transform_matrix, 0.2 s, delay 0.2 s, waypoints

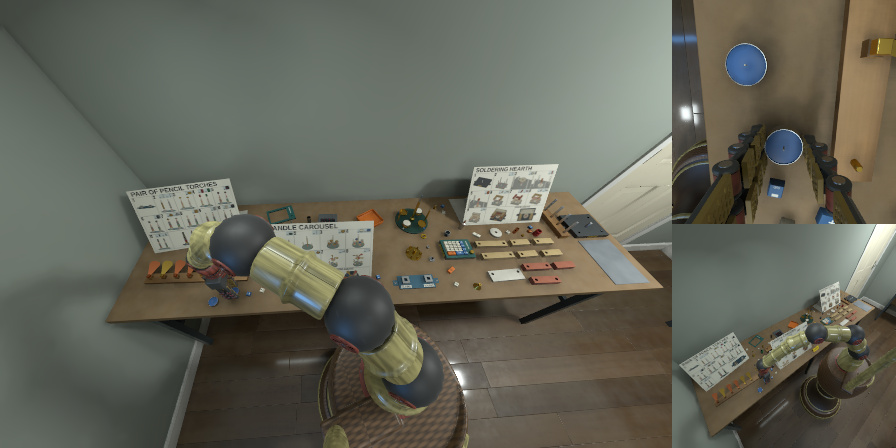R 529 435 32, 0 -1 -100, 97 -26 0, 36. Base. Camera 49 171 936, 57 -23 -79, -36 -93 1
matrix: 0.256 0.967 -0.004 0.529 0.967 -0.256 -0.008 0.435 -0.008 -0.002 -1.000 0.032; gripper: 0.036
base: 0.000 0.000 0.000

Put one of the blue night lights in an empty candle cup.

matrix: 0.253 0.967 -0.008 0.529 0.967 -0.253 0.005 0.436 0.003 -0.009 -1.000 0.122; gripper: 0.031
base: 0.001 0.000 0.000
